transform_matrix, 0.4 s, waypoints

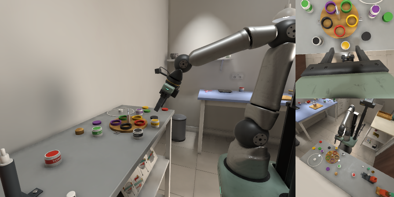R 423 21 106, 46 1 -89, 3 -100 0, 69. Base. Camera 228 657 288, 36 -91 -21, -93 -37 -1
matrix: 0.886 0.026 0.462 0.423 0.023 -1.000 0.012 0.021 0.463 0.000 -0.887 0.106; gripper: 0.069
base: 0.000 0.000 0.000

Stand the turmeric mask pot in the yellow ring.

matrix: 0.885 0.026 0.465 0.446 0.022 -1.000 0.014 0.021 0.465 -0.003 -0.885 0.068; gripper: 0.058
